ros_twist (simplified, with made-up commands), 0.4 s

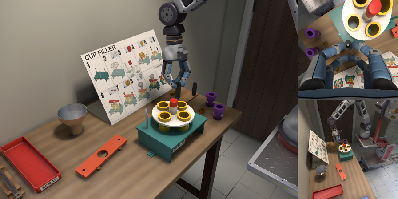R 738 143 178, -19 9 -98, 44 90 0, 12, tips 18 -14 146, 18 14 146, -18 5 143, -18 -6 143. Base. Camera 236 836 657, 57 -61 -55, -74 -68 -1

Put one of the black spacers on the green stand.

twist: {linear: {x: 0.000, y: 0.000, z: -0.099}, angular: {x: 0.00, y: 0.00, z: 0.00}}
gripper: {position: 0.000}
thumb: {thumb_x: 0.000, thumb_y: 0.000, thumb_z: 0.000}
index: {index_x: 0.000, index_y: 0.000, index_z: 0.000}
middle: {middle_x: 0.000, middle_y: 0.000, middle_z: 0.000}
ring: {ring_x: 0.000, ring_y: 0.000, ring_z: 0.000}
cmd_vel: {linear: {x: 0.000, y: 0.000}, angular: {z: 0.000}}
